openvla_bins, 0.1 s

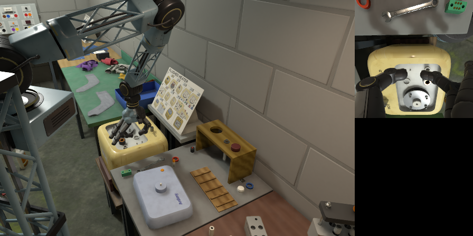R -217 92 1364, 0 85 52, -90 22 -36, 28, tips 0 -27 158, 30 122 159, 0 25 160, -30 121 160. Camera 878, 0 -85 -52

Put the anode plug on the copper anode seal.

146 128 117 128 130 130 47 128 128 128 128 128 128 128 128 128 128 128 128
